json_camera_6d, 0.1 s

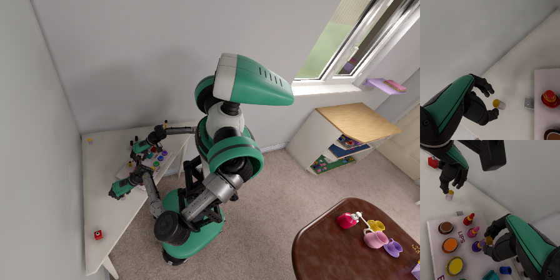R -403 113 1093, -24 70 67, -91 7 -40, 16, tips 14 31 124, 24 61 125, 6 63 125, -10 42 58, -22 41 53. L -447 271 962, -25 68 69, 91 -7 40, 35, tips 15 -22 124, 24 -72 125, 7 -72 126, -10 -40 66, -21 -39 59. Base. Camera 1019, 23 -68 -70
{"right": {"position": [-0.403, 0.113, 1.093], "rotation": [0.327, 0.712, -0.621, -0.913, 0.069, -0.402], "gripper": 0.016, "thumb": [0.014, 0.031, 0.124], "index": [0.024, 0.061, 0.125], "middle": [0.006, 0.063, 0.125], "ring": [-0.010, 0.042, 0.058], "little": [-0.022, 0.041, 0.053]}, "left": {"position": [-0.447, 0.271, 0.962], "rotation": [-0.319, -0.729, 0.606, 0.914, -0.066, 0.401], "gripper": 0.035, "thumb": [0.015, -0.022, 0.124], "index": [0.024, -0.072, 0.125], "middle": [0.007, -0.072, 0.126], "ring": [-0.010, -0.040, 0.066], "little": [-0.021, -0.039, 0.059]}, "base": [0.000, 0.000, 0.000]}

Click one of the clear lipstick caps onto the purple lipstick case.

{"right": {"position": [-0.403, 0.112, 1.093], "rotation": [0.327, 0.713, -0.621, -0.913, 0.069, -0.402], "gripper": 0.001, "thumb": [0.015, 0.039, 0.123], "index": [0.023, 0.057, 0.125], "middle": [0.006, 0.060, 0.124], "ring": [-0.010, 0.042, 0.059], "little": [-0.021, 0.040, 0.054]}, "left": {"position": [-0.447, 0.271, 0.962], "rotation": [-0.319, -0.729, 0.606, 0.914, -0.066, 0.401], "gripper": 0.034, "thumb": [0.015, -0.022, 0.125], "index": [0.024, -0.072, 0.126], "middle": [0.007, -0.072, 0.126], "ring": [-0.010, -0.040, 0.065], "little": [-0.021, -0.039, 0.059]}, "base": [0.000, 0.000, 0.000]}
